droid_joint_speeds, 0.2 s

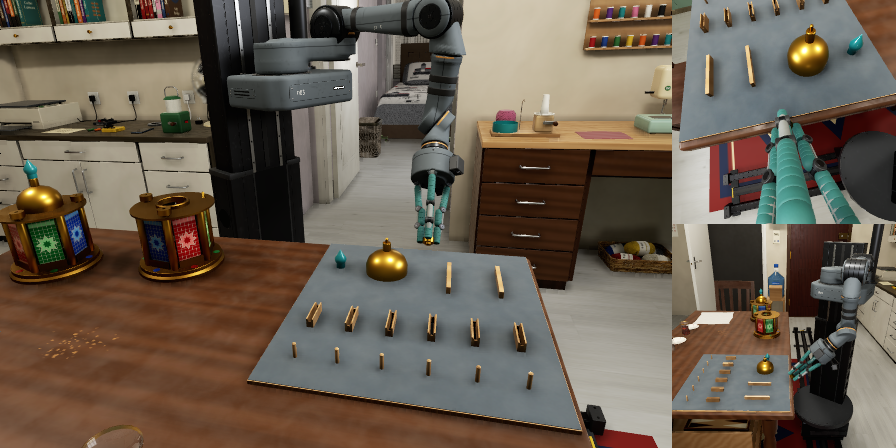R joints -72 63 81 106 76 -55 -7, 508 21 32, 36 -59 -72, -55 -76 35, 24. Torso joints 854. Base. Camera 1014 -750 430, -67 65 -37, 70 71 -4

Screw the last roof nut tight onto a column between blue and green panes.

[0.11, 0.00, -0.61, 0.56, -0.12, 0.16, -0.42, 0.87, 0.000, 0.000, 0.000, 0.00]
